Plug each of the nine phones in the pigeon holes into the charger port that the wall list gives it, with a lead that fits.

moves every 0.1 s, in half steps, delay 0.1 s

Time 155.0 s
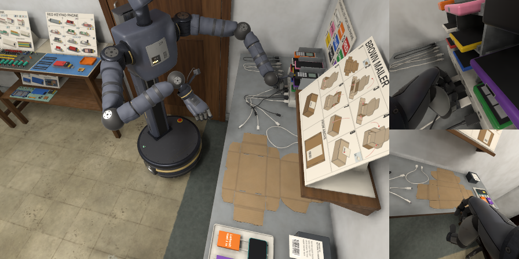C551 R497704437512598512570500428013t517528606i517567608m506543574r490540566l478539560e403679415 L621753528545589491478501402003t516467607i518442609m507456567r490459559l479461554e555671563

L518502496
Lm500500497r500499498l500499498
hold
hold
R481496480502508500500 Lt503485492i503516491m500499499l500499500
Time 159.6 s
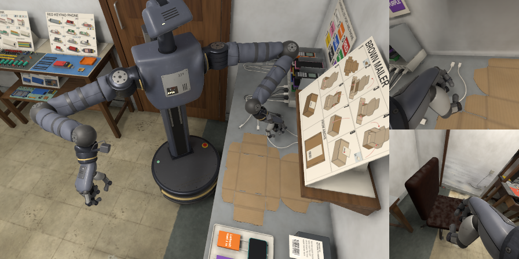C551 R408690334531594486458500409013t517528606i517567608m506543574r490540566l478539560e338662411 L586739426514592462406500465011t518471607i518435608m507456574r490460566l478461559e599662492

L499498506 B512499491
R501496506 B504499500
B500499511
B499499522
R503500497 L502502501 B499499532
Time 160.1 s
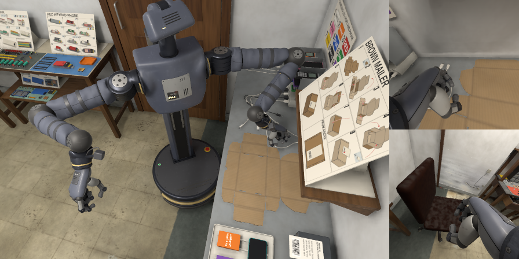C551 R406689329531594485456500410013t517528606i517567608m506543574r490540566l478539560e339662407 L587739417513591462406500467011t518471607i518435608m507456574r490460566l478461559e601662482

B500499541
R502500500 B500499551
R502500501 L500498502 B500499559
B500499566
L500500502 B500499571
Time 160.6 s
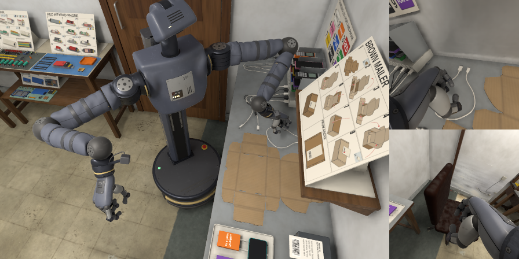C551 R432689322533594490472500404013t517528606i517567608m506543574r490540566l478539560e353662388 L595739440519591464412500452011t518471607i518435608m507456574r490460566l478461559e599662507

B500499576
L500500502 B501499579
B501499580
R502500500 B500499580
B500499579
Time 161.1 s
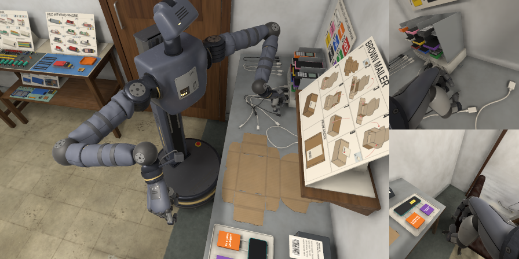C551 R478689321534594500500500400013t517528606i517567608m506543574r490540566l478539560e383662361 L601739480528591471429500429011t518471607i518435608m507456574r490460566l478461559e585662545

B501499576
R498498500 B501499572
B501499566
B501499559
B501499551
